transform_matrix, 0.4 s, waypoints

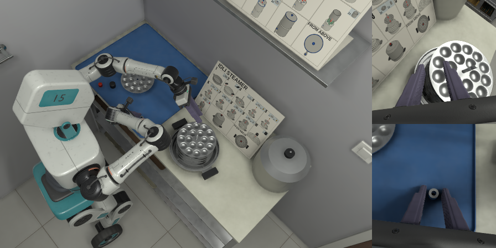R 418 55 863, 57 9 -82, 15 -99 0, 32. L 603 -170 1036, 25 -59 -77, -62 -71 34, 38. Base. Camera 55 -707 2394, 31 35 -88, 82 -57 6
right matrix: 0.809 0.146 0.570 0.418 0.118 -0.989 0.086 0.055 0.576 -0.002 -0.817 0.863; gripper: 0.032
left matrix: 0.743 -0.619 0.253 0.603 -0.390 -0.708 -0.588 -0.170 0.544 0.339 -0.768 1.036; gripper: 0.038
base: 0.000 0.000 0.000

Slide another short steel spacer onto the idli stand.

right matrix: 0.809 0.146 0.569 0.418 0.119 -0.989 0.086 0.055 0.575 -0.002 -0.818 0.863; gripper: 0.000
left matrix: 0.743 -0.619 0.253 0.603 -0.390 -0.708 -0.588 -0.171 0.544 0.339 -0.768 1.036
